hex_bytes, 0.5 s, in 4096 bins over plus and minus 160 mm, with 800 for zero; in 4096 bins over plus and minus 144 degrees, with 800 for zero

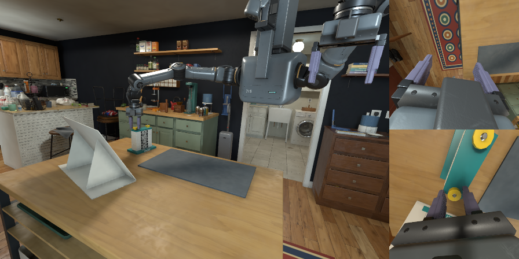R -369 259 1107, 0 100 0, 100 0 1, 37. L 336 -38 432, 0 100 0, -73 0 69, 94. Base. Camera 432, 1 23 97, 100 -5 0

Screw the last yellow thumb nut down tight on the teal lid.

80080680680280149499E800800800800800800000800800800
